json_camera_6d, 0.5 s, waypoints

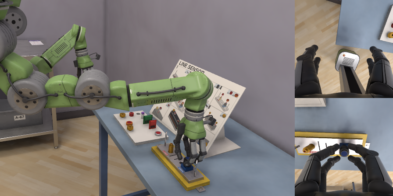R 135 199 945, -6 92 38, 49 36 -80, 20, tips 18 -18 146, 18 18 146, -18 18 146, -18 -18 147. L -290 -67 1425, 15 93 34, 57 20 -79, 126, tips 18 74 147, 18 -74 147, -18 -74 147, -18 74 147. Base. Camera 598, 6 -92 -38
{"right": {"position": [0.135, 0.199, 0.945], "rotation": [0.870, -0.133, 0.475, 0.490, 0.356, -0.796], "gripper": 0.020, "thumb": [0.018, -0.018, 0.146], "index": [0.018, 0.018, 0.146], "middle": [-0.018, 0.018, 0.146], "ring": [-0.018, -0.018, 0.147]}, "left": {"position": [-0.290, -0.067, 1.425], "rotation": [0.805, -0.316, 0.503, 0.574, 0.197, -0.795], "gripper": 0.126, "thumb": [0.018, 0.074, 0.147], "index": [0.018, -0.074, 0.147], "middle": [-0.018, -0.074, 0.147], "ring": [-0.018, 0.074, 0.147]}, "base": [0.000, 0.000, 0.000]}

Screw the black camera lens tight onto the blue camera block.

{"right": {"position": [0.134, 0.199, 0.946], "rotation": [0.870, -0.133, 0.475, 0.489, 0.356, -0.796], "gripper": 0.005, "thumb": [0.018, -0.010, 0.146], "index": [0.018, 0.010, 0.146], "middle": [-0.018, 0.009, 0.146], "ring": [-0.018, -0.008, 0.147]}, "left": {"position": [-0.291, -0.067, 1.426], "rotation": [0.805, -0.317, 0.502, 0.574, 0.197, -0.795], "gripper": 0.126, "thumb": [0.018, 0.074, 0.147], "index": [0.018, -0.074, 0.147], "middle": [-0.018, -0.074, 0.147], "ring": [-0.018, 0.074, 0.147]}, "base": [0.000, 0.000, 0.000]}
